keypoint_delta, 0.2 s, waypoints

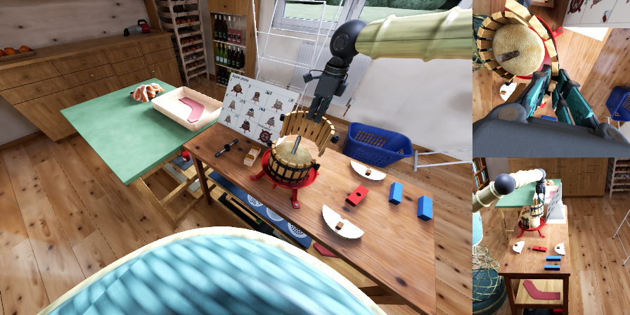R 299 333 515, -1 100 1, 64 0 77, 15. Camera 1375, 0 74 67, 100 0 0

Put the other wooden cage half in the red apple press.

R489500495502500505494501495
